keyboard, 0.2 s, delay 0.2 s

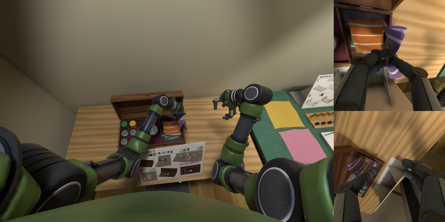R 292 627 352, 0 100 0, 67 0 -74, 49, tips 0 -33 145, 12 33 147, -12 33 147. L 85 808 417, 23 97 2, 97 -23 10, 0, tips 0 6 144, 12 -8 147, -12 -8 147. Base. Head 3 60. Camera 1030, 0 87 50, 100 0 0

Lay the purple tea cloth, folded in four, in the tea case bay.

L> d2 f10 w1 l1
